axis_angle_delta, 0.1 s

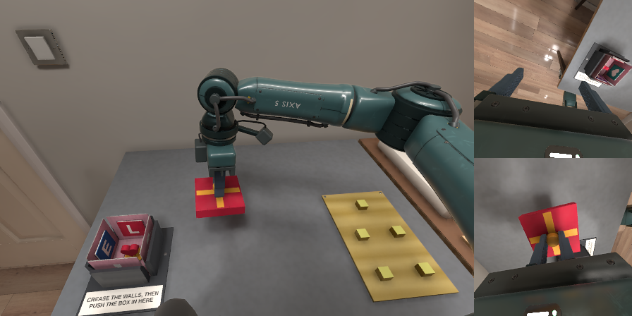R 441 -61 943, -8 8 -99, -99 6 8, 22. L 400 371 1034, -1 0 -100, 0 -100 0, 110. Base. Camera 112 -20 1302, 74 -18 -65, -24 -97 0

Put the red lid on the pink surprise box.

right position: -0.8 5.6 1.0; rotation: 0.49 0.43 -0.76 1.9; gripper: 1.2
left position: 0.0 0.0 0.0
base: 0.0 0.0 0.0
